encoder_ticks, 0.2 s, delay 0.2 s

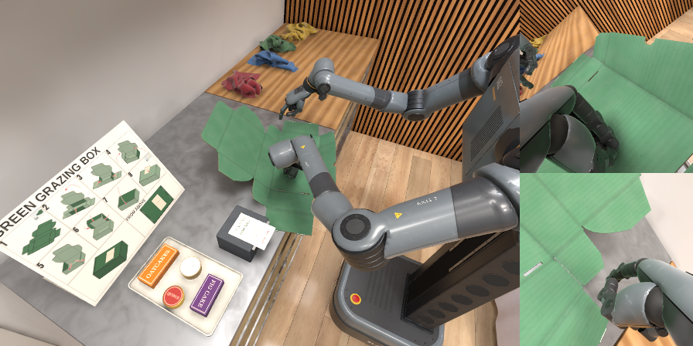R joints 26 22 -15 88 20 -76 -1, 645 -238 877, -6 -18 -98, 93 34 -12, 0, tips 35 77 94, 30 110 120, 6 40 64, -13 37 60. L joints 48 41 -64 91 84 -49 -39, 546 28 818, 1 0 -100, -8 100 0, 0, tips 14 -38 121, 24 -48 124, 6 -50 124, -13 -52 121. Torso joints 692. Base. Camera 356 658 1555, 30 -59 -75, -89 -45 -1
2340,2294,1872,3052,2281,1181,2032,0,35,77,94,30,110,120,6,40,64,-13,37,60,2594,2517,1318,3083,3005,1487,1602,0,14,-38,121,24,-48,124,6,-50,124,-13,-52,121,692,0,0,2048

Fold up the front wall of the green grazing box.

2342,2268,1837,2935,2227,1278,2066,0,35,77,94,30,110,120,6,41,65,-13,37,60,2590,2512,1313,3075,3005,1489,1599,0,14,-39,121,24,-53,125,6,-50,125,-14,-52,121,692,0,0,2048
